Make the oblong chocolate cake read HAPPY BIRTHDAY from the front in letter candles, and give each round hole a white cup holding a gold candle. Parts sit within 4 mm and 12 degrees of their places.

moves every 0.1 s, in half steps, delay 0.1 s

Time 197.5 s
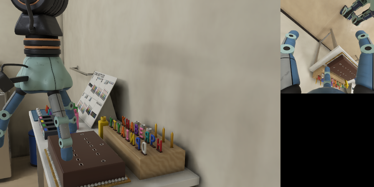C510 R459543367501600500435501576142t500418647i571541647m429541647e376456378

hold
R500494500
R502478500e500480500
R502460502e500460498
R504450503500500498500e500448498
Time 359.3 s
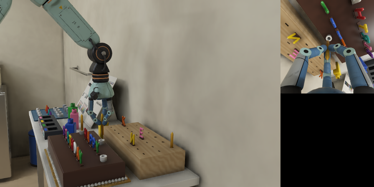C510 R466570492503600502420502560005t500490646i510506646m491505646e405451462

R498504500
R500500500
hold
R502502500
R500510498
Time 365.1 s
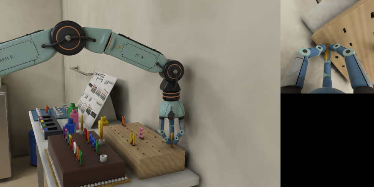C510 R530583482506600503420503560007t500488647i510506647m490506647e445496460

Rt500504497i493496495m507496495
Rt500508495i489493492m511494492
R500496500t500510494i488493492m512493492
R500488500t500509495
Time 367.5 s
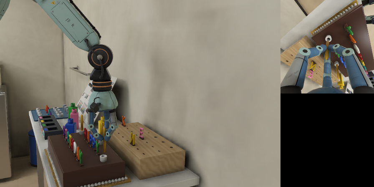C510 R473572455504600502420502560005t500489646i508505646m491505646e407450448

hold
hold
R498508500
R496516497498500498500
R498516500
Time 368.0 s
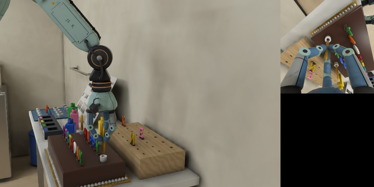C510 R473572455503600501420502560005t500489646i508505646m491505646e408450448

R500512502
R500510502
R500510500
hold
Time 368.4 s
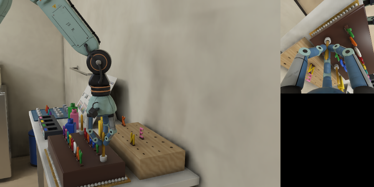C510 R472575455504600501420503560005t500489646i508505646m491505646e409451448

R500502500
hold
hold
R500506500t500517490i480488485m519489486
R500510500t500526482i469481472m530482473
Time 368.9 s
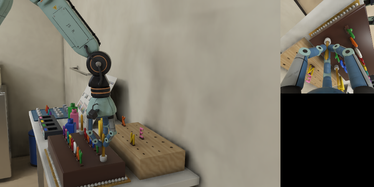C510 R472576455504600501420503560005t500489646i508505646m491505646e409451448

R500510500t500530478i465479466m534480467
R500508500t500523484i472483476m527484477
R500506500t500508496i490494494m510494494
Rt500498500i501500500m499501500
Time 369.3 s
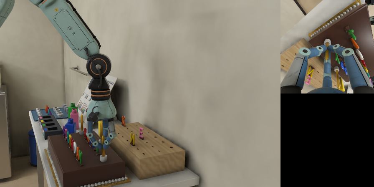C510 R472578455504600501420503560003t500490645i507505646m492505645e411452448

Rt500496500i503502500m497502500
Rt500495500i505502500m495503500
Rt500493500i508504500m493504500
Rt500495501m494503501
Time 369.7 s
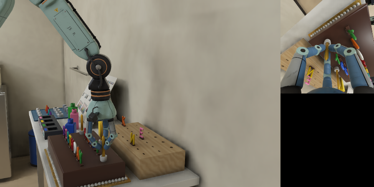C510 R472579455504600501420503560012t500485646i511507646m488507645e411452448

Ri504503501
R500496500m499501501
R500486500
R500470500t500493500i506503500m494503500
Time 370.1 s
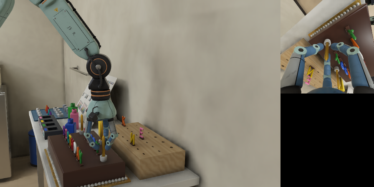C510 R472578455504600501420503560022t500481646i517510647m483510646e411452448

R500448500t500491500i508504500m492504500
R500430500t500495500i505502500m495503500
R494422503502506498500t500487500i512507500m488507500
R485424510504516499500t500483500i515509500m485509500
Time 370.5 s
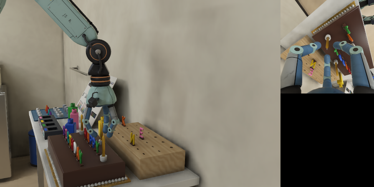C510 R472566455505600501420503560036t500474646i523513647m478513646e404448447

R467426522506532497500
R449432532511548495500
R436440538513558496500
R430450541515564496500
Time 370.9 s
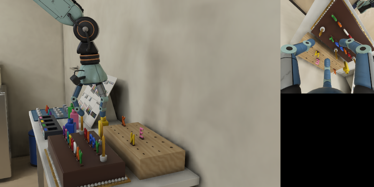C510 R464550460510599505441501580069t500457647i537521647m463521646e388441446

R430458541515566494500
R434466540515564494500
R441474536513556496500
R454482528510544497500
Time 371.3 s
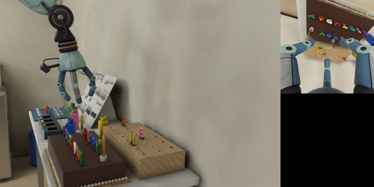C510 R449541469519598510485493599070t500457647i537522647m463522646e367437443

R469488520508530499500
R480494511506518501500
R491498507504508501500
hold
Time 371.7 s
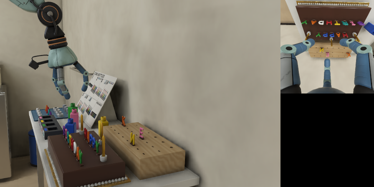C510 R443539473522597511505488599070t500457647i537522647m463522646e358437439

R500500500500500500500
hold
hold
hold
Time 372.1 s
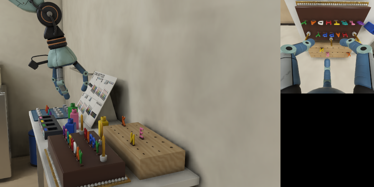C510 R443539473522597511505488599070t500457647i537522647m463522646e357437439

hold
hold
hold
hold
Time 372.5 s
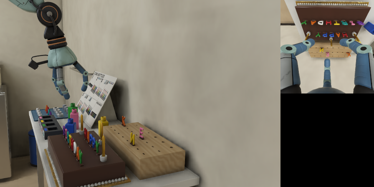C510 R443539473522597511505488599070t500457647i537522647m463522646e357437439

done
